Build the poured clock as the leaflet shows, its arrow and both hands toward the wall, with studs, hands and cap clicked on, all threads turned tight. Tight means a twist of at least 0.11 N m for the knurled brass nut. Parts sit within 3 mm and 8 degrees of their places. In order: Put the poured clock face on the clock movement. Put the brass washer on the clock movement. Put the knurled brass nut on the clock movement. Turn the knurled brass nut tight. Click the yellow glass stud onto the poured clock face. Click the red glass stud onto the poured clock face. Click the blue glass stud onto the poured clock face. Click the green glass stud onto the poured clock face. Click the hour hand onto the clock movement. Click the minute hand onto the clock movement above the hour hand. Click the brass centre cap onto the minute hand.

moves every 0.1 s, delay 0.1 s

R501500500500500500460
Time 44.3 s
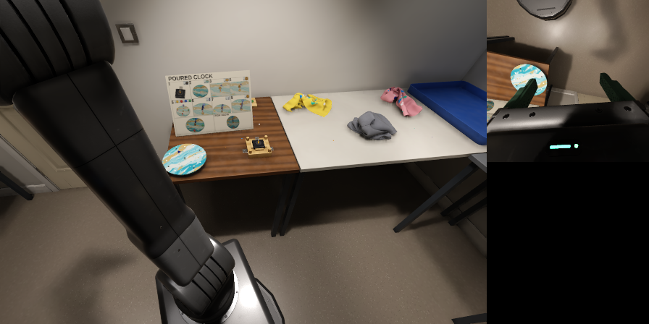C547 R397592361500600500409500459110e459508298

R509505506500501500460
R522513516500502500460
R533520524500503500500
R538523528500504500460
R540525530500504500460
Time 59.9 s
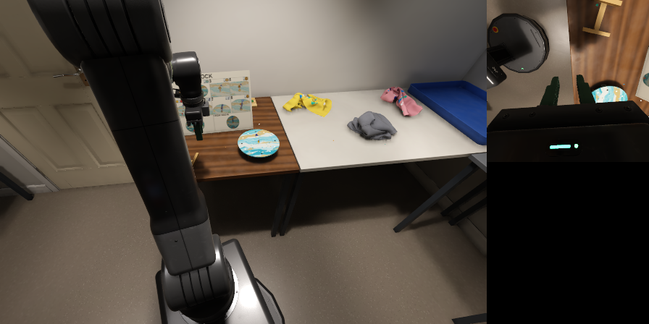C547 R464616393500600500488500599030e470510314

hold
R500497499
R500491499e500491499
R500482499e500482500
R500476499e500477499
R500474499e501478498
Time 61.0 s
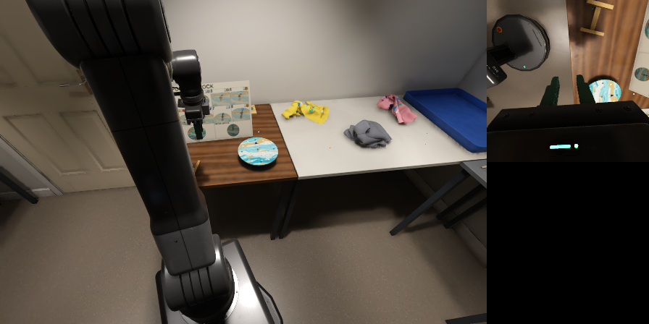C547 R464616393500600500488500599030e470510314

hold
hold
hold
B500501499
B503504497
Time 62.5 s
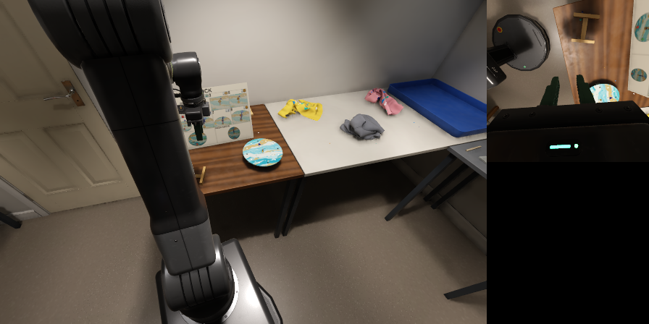C547 R464616393500600500488500599030e467510315

B537551460
B540553458
B542555456
B543557455
B543558454
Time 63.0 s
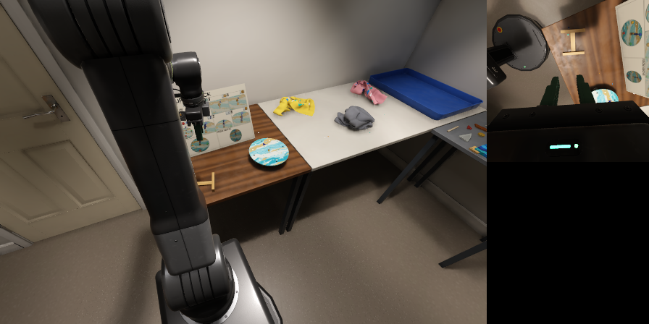C547 R464616393500600500488500599030e467510315

B544559453
B545560452
B546560452
B545559453
B544559453
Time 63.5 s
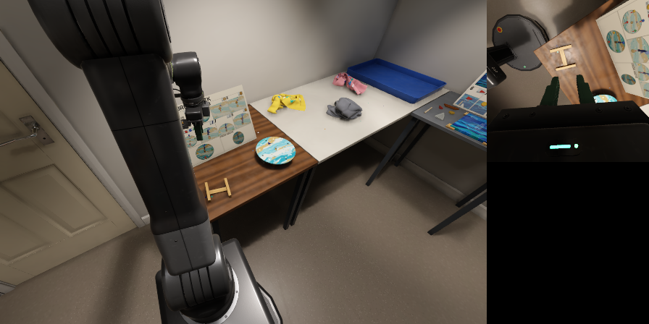C547 R464616393500600500488500599030e467510315

B543558454
B542556456
B540553457
B539551459
B536549461
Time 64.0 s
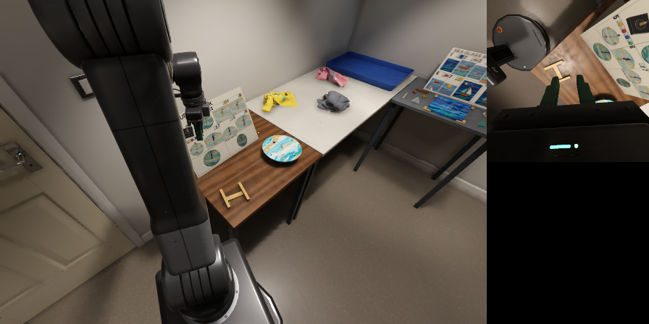C547 R464616393500600500488500599030e467510315

B534546464
B531542467
B528538470
B525534473
B522530476
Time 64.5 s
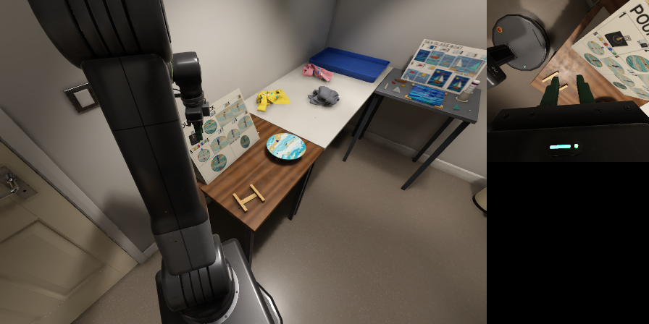C547 R464616393500600500488500599030e468510314

B518526480
B514521484
B511516488
B507510492
B504505496
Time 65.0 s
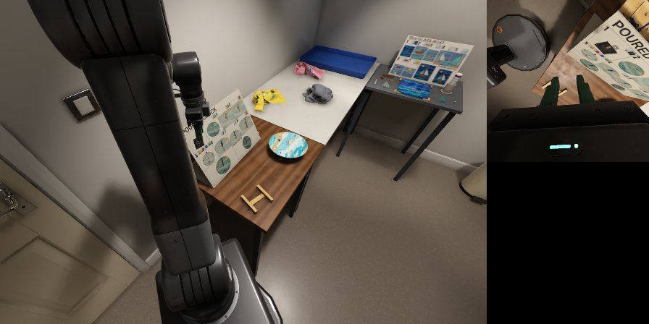C547 R464616393500600500488500599030e470510314

B503503496
B508505489
B517510478
B527515467
B535519457
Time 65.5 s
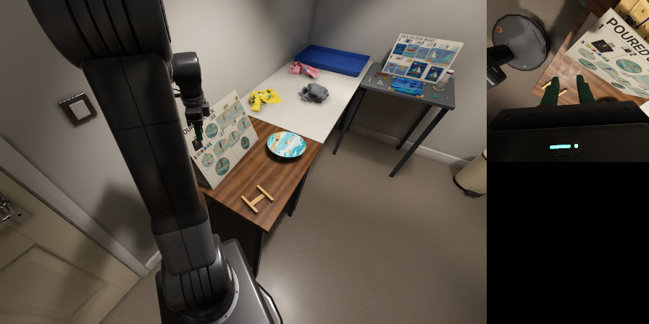C547 R464615394500600500488500599030e468510316

B542522448
B548525439
B553528433
B558530428
B561531425
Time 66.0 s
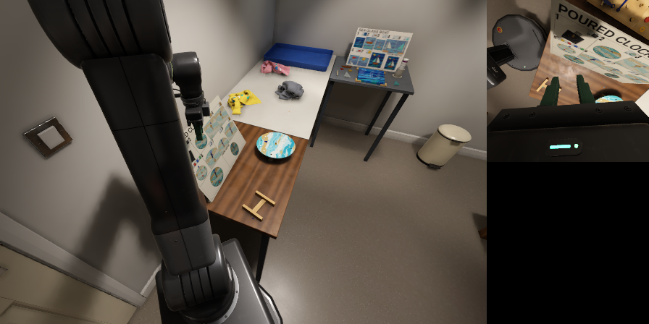C547 R464616393500600500488500599030e468510317

B562531423
B562531422
B561531424
B558530428
B553528433
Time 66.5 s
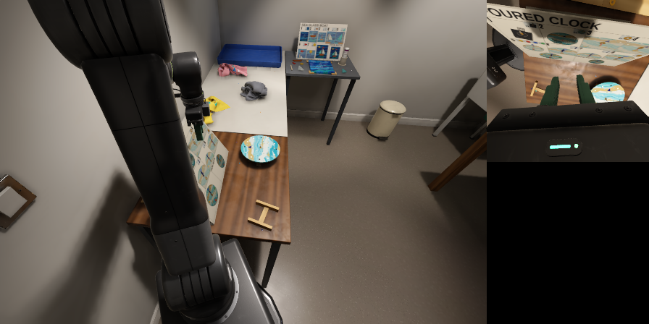C547 R464616393500600500488500599030e468510316

B548525439
B542522447
B535519456
B527515466
B518510477
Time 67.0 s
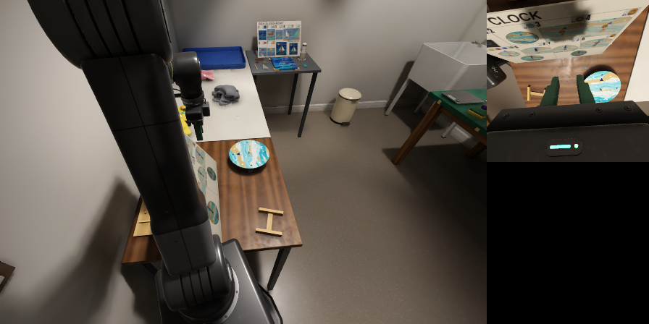C547 R464616393500600500488500599030e470510314

B509505488
hold
hold
hold
hold
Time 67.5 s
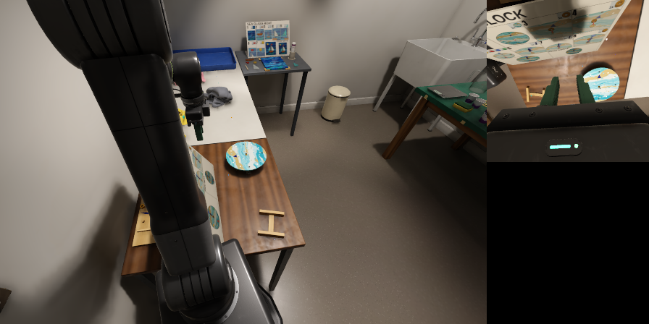C547 R464616393500600500488500599030e470510314

R485500498
R470500496500499500500
R456501495
R450502494500499500500
R447504494
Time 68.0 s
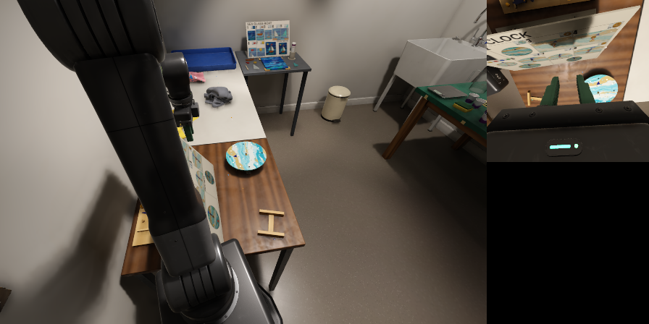C547 R450616392501600500487500599030e465511314

R447508494500498500500
R449515495
R453522497501499501500
R460532499
R468541500500499501500
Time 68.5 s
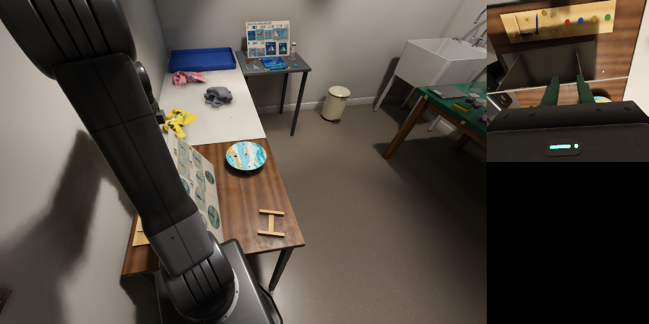C547 R424624390501600500485500599030e452515320

R479548502
R487551503
R494553504
R496553504
R496553503
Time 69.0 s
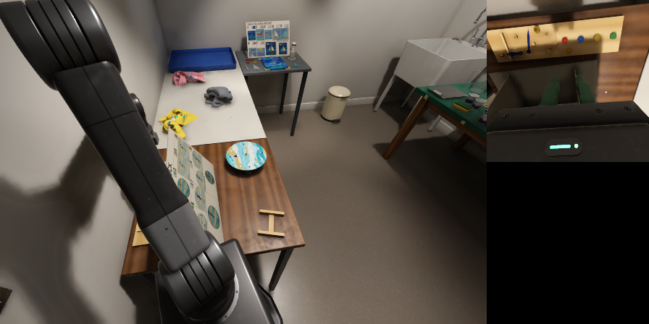C547 R415651392501600500484501599030e439527335

R495552501
R492552500
R491550499
R494541499
R498530499
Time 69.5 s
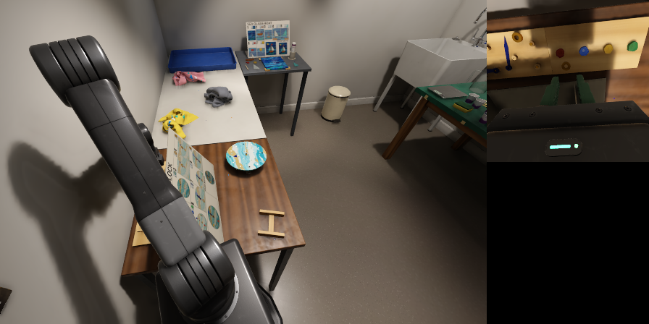C547 R411679392501600500484500599030e427543347

R500515499
hold
R501499499
hold
hold
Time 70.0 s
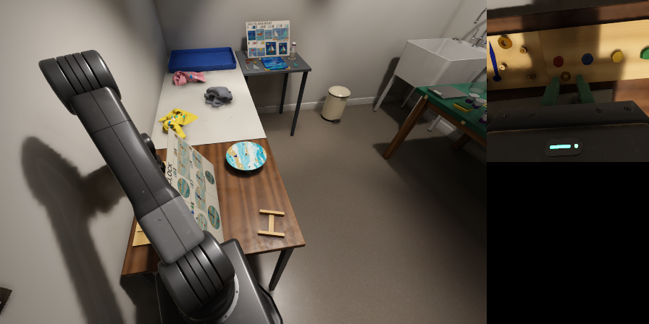C547 R410685392500600500484500599030e425546349

hold
R501499500
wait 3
R501500498
R501502496
R501504496
R500506498
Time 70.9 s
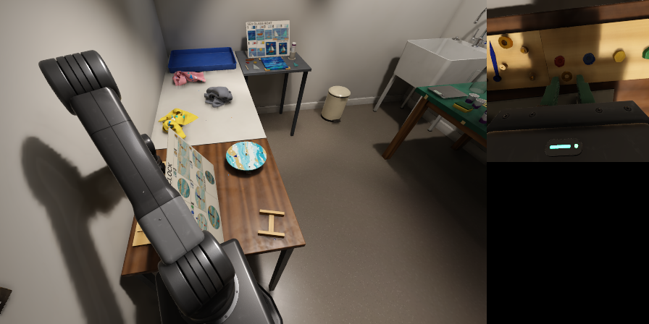C547 R410686391500600500484500599030e425546349

R500507500
R501507500
R501506499
R501503499
hold
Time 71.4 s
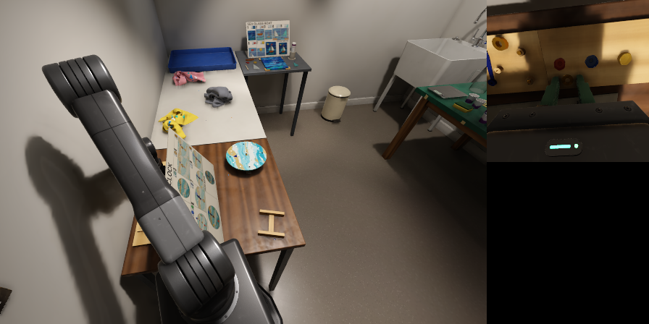C547 R410689391500600500484500599030e423548350

R501500499500500500470
hold
hold
hold
hold
hold
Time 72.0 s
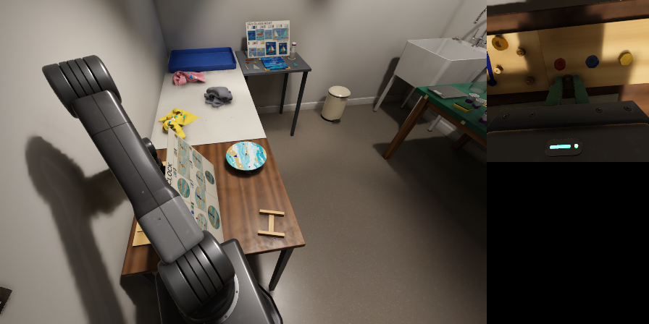C547 R410689391500600500484500599019e423549350

R501486500
R502472500
R506458501
R510452503
R509447505
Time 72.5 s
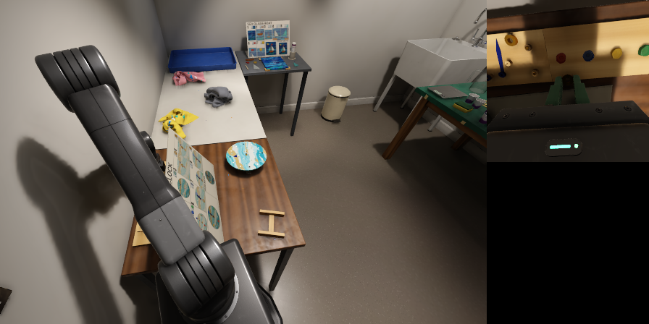C547 R412676392500600500484500599019e430538344

R507446506
R504445506
R503445507
R504445508
R506446509
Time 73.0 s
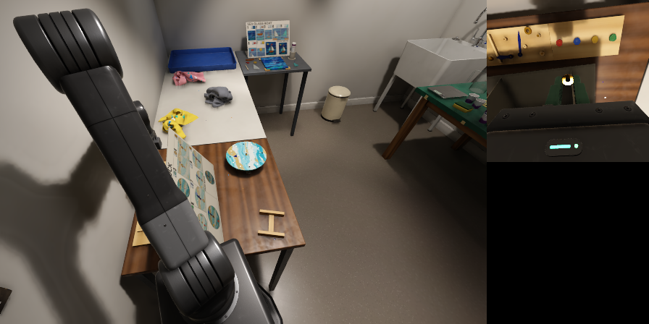C547 R414647396500600500484500599019e442524332

R510447510
R517450512
R529460514
R539472517
R546488518
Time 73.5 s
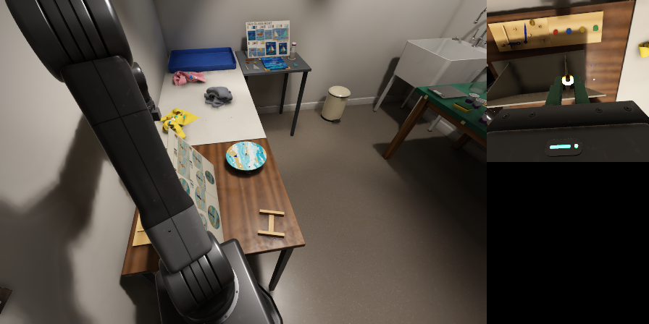C547 R424623402500600500484500599019e453518327

R550501517
R551512517
R549518517
R547523516
R546526516
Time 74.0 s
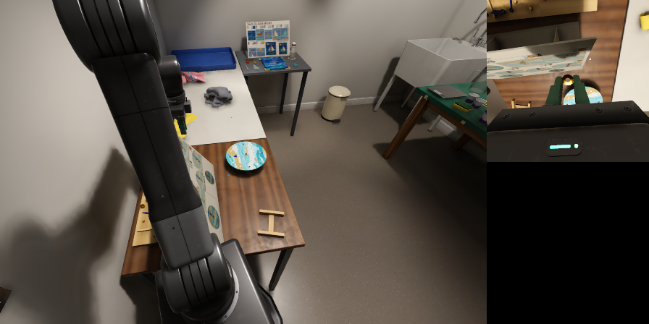C547 R450627412500600500484500599019e461520335

R544528515
R543529515
R542530515
R542531515
R542532515
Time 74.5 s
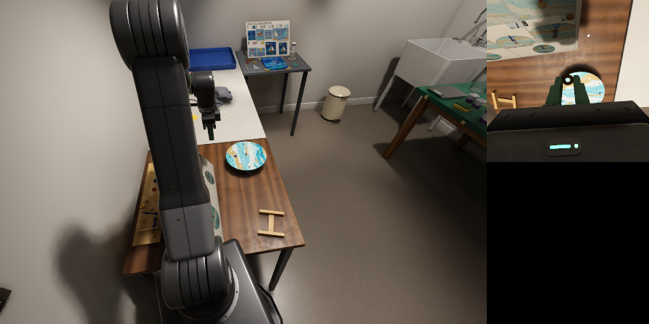C547 R473642421500600499484501599019e469528349

R542531515
R541531515
R541531514
R540531514
R538529514
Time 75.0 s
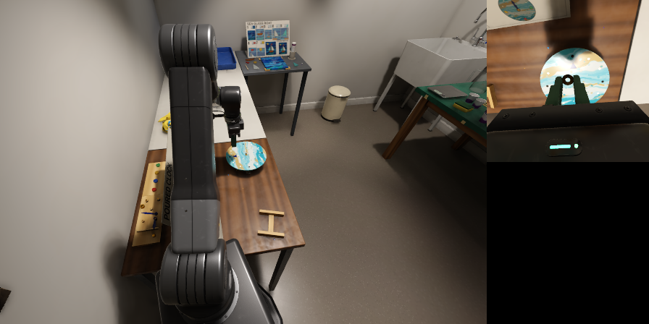C547 R496660429500600499484501599019e480541364

R528526510
R516521505
R506512501
hold
hold
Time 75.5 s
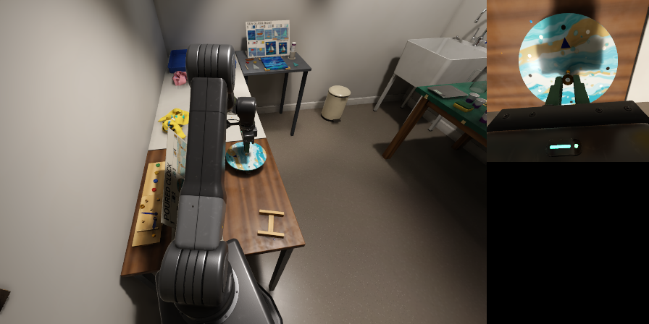C547 R506671433500600500484500599019e485548369

hold
hold
R499499499
R498499498
hold
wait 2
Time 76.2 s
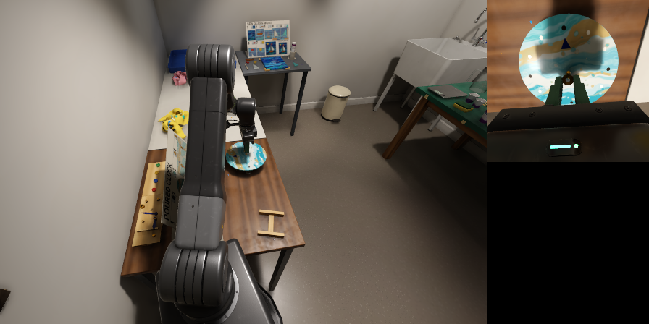C547 R506671433500600500484500599019e484548369

R499500499
R499502499
R499505499
R500508499
R500510499
R500510499
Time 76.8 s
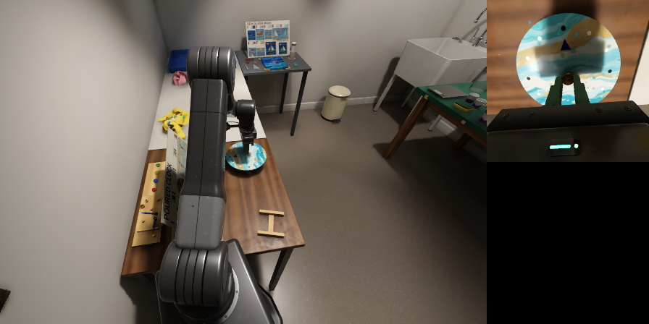C547 R506675433500600500484500599019e484550371

R499507499
R499503499
R500502499
R500502499
R499502499
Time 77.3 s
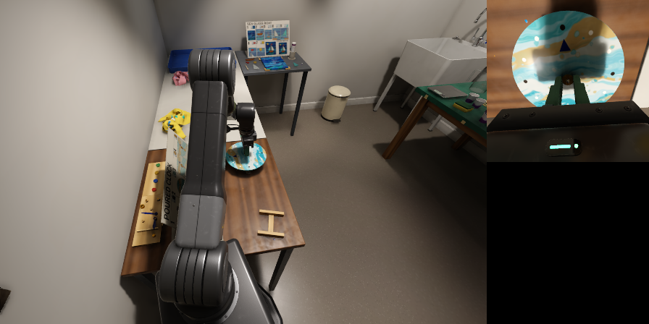C547 R506677433500600500484500599019e484552372

R499500499
hold
hold
R500501499
R500503499
R500503499
